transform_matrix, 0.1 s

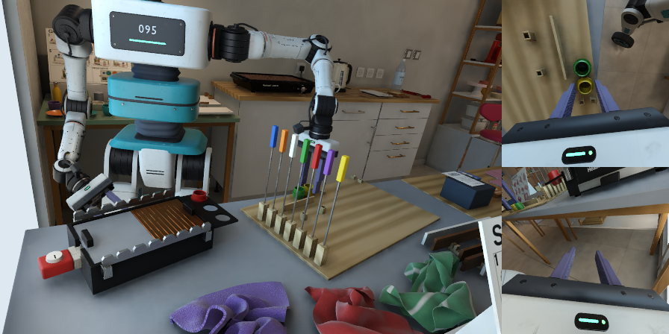R 298 -33 676, 42 82 -39, 71 -56 -43, 50. L 196 520 801, 0 1 -100, -82 -58 -1, 48. Base. Camera 1137 244 1241, -92 8 -38, 4 99 11
right matrix: 0.570 0.708 0.418 0.298 0.100 -0.564 0.820 -0.033 0.816 -0.426 -0.392 0.676; gripper: 0.050
left matrix: 0.576 -0.817 0.004 0.196 -0.817 -0.576 0.006 0.520 -0.003 -0.007 -1.000 0.801; gripper: 0.048
base: 0.000 0.000 0.000

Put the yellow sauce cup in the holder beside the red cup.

left gripper: 0.031
